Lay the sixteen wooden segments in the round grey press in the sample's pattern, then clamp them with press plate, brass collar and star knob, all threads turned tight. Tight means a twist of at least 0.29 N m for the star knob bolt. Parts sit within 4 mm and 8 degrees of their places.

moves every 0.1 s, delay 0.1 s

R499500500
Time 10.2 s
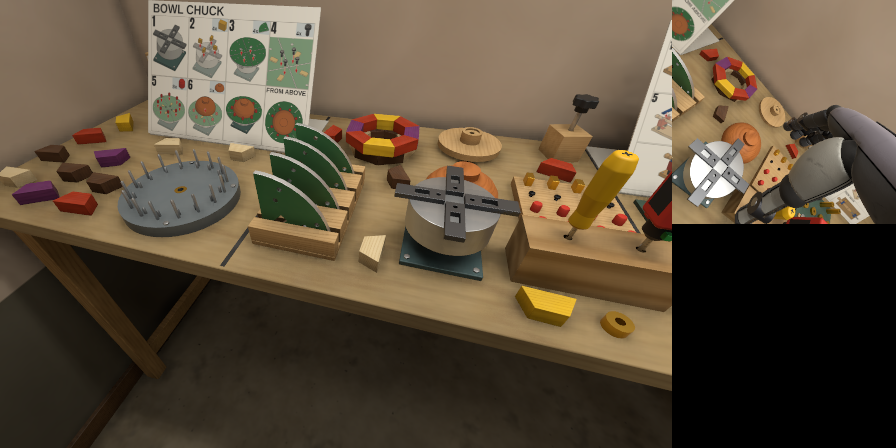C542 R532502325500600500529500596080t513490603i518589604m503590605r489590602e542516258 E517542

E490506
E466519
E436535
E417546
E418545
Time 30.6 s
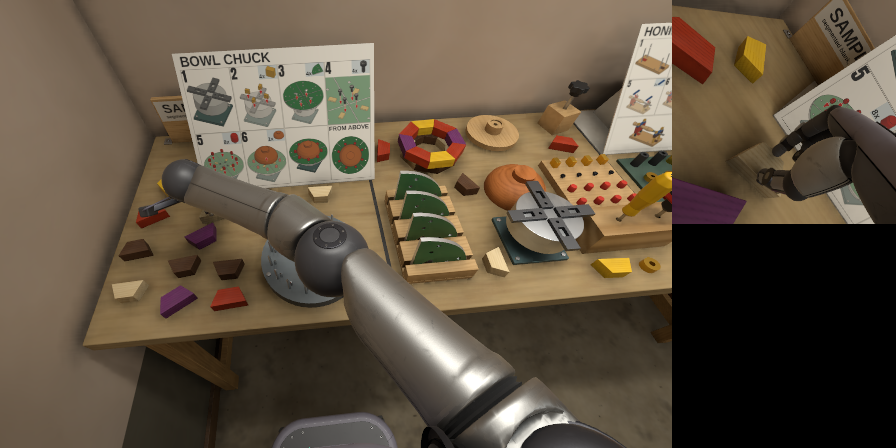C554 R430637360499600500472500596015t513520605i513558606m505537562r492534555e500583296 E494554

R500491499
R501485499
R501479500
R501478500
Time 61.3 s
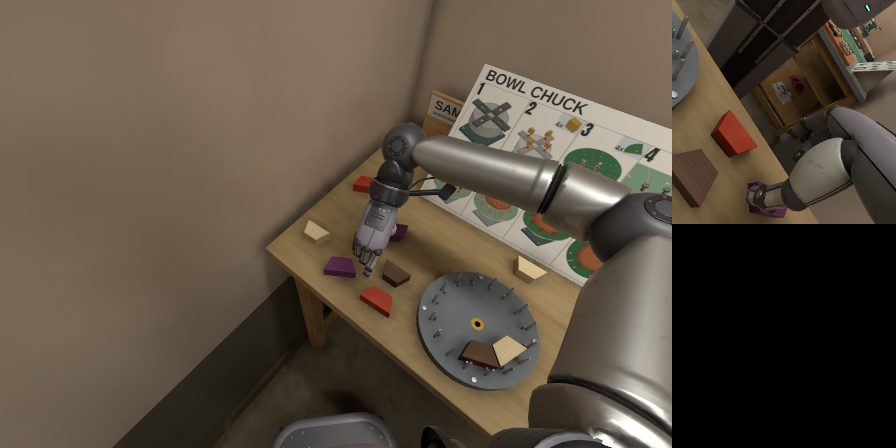C554 R516624322500600499452499412036t513506605i513572606m506537562r492534555e580570298 E494554

R443515549501509500500
R450515543502508500500
R459515535502506500500
R471514524502504500500
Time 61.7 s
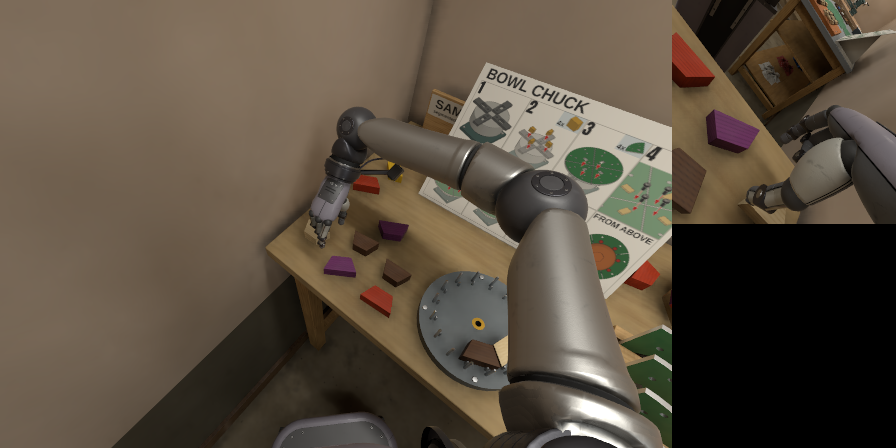C555 R497628338500600499444499417036t513506605i513572606m506537562r492534555e558573308 E494554

R481512515501503500500
R491508508
hold
R499501500
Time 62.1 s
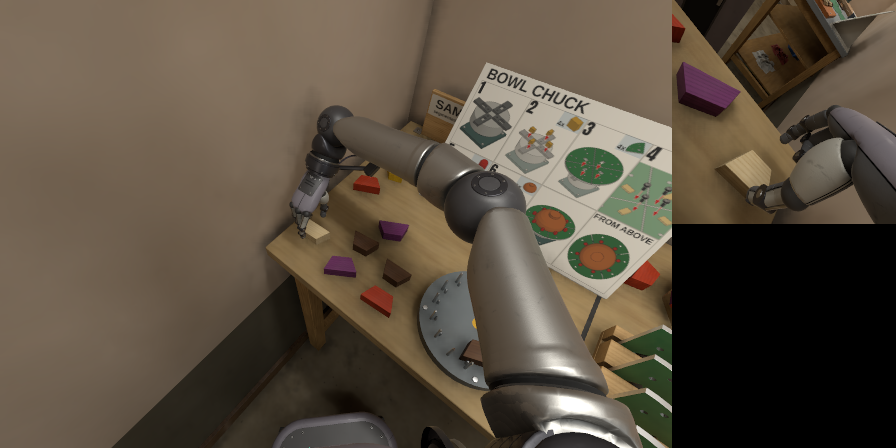C554 R489633345500600499440499420036t513506605i513572606m506537562r492534555e546576310 E494554

hold
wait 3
R500499499
hold
hold
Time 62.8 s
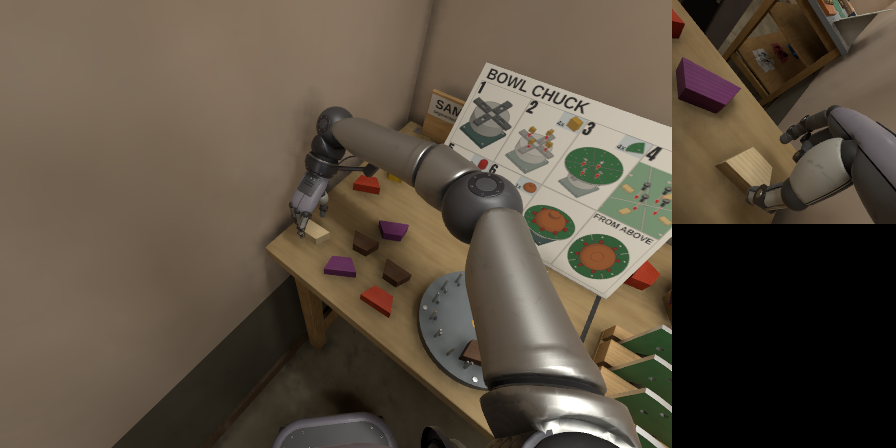C554 R489633345500600500440500420036t513506605i513572606m506537562r492534555e545576310 E494554

R501508500t500503500i500496500
R501517501
R501523501501501499500t500503500i500496500
R500521501t500503500i500496500
R500514500t500503500i500495500
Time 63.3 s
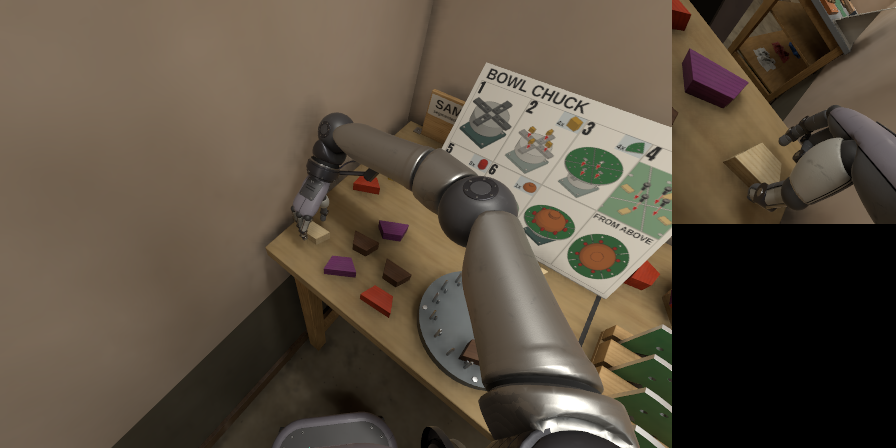C554 R489637346500600500440500420031t513509605i513569606m506537562r492534555e544578310 E494554

R500508499t500503500i500495500
Rt500504500i500495500
Rt500504500i500494500
Rt500504500i500494500
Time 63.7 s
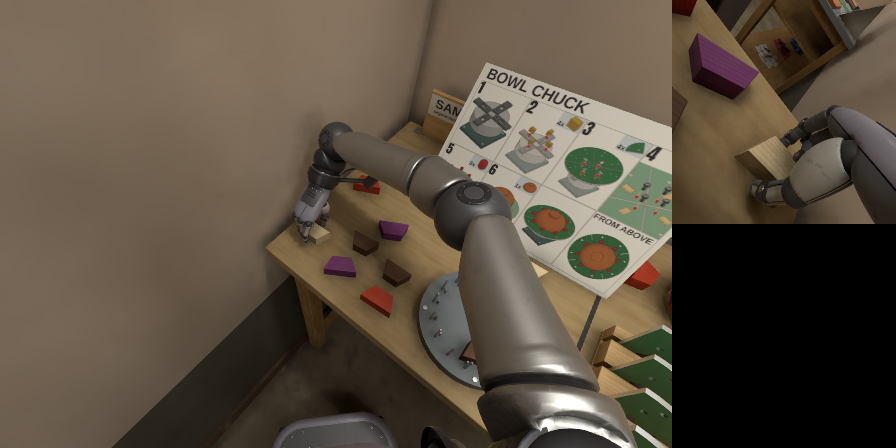C554 R489641346501600500440501420025t513512605i513563606m506537562r492534555e544580310 E494554

Rt500505500i500494500
Rt500505500i500494500
R499497499t500502499i500497499
R499489499t500508498i501491497
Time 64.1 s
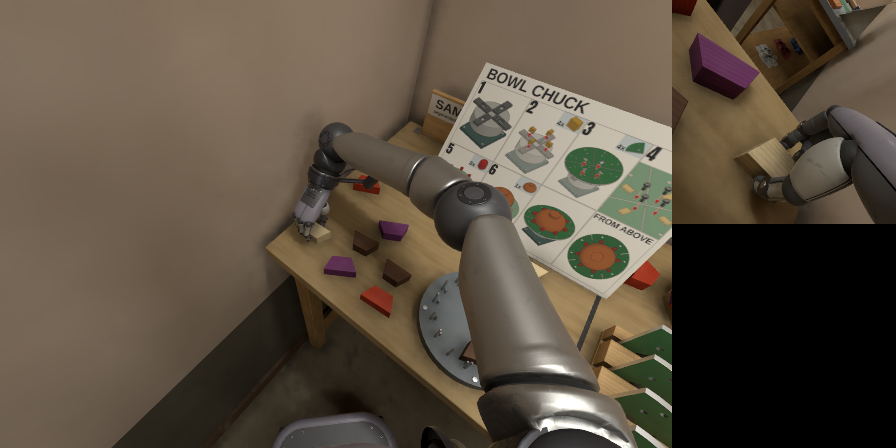C554 R489642346501600501440501420019t513516605i512558606m506537562r492534555e544580310 E494554

R499477499t501514497i502486496m500500497r500500497
R500463499t501519496i503483495e506485502
R500454499
R500455499m500500497r500500498
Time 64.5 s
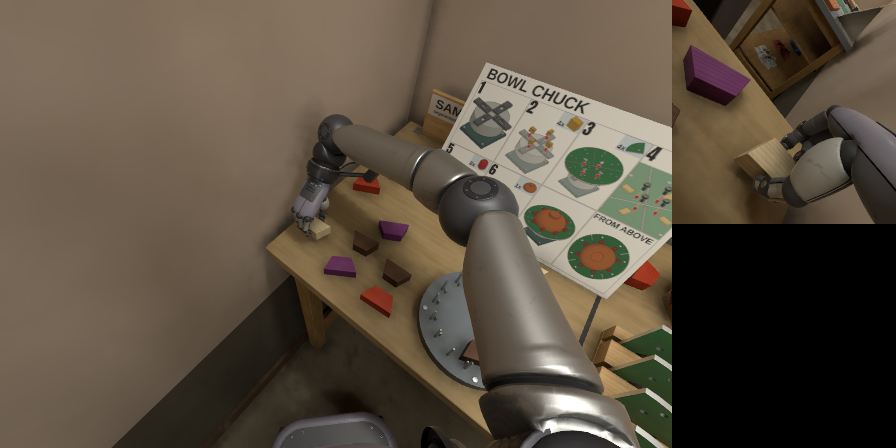C555 R489636346501600501440501420017t513517604i513556605m506537560r492534553e545577310 E494554

R499462499i502483495r500500498
R499476499m500500497r500500498
hold
Ri502483494m500500498r500500498
